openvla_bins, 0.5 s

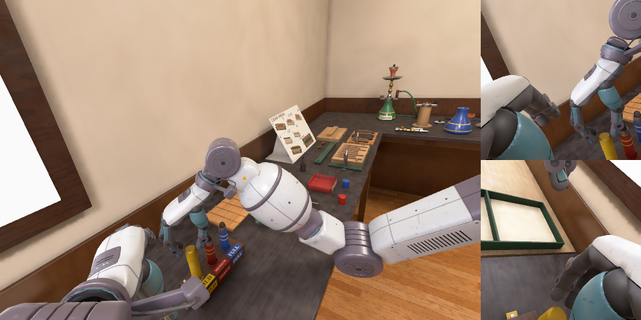R -132 220 590, 8 91 40, -98 14 -14, 32, tips 21 32 153, 34 84 154, 9 85 154. L -149 200 402, 10 62 78, 52 64 -57, 119, tips 22 14 152, 30 -130 154, 6 -130 154. Base. Camera 592, -10 -91 -40

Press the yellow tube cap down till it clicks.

128 119 125 122 75 100 37 128 133 128 128 121 128 128 122 128 128 128 128 128 128 128 255 128 128 128 128 128 128 128 128 128 128 128 128
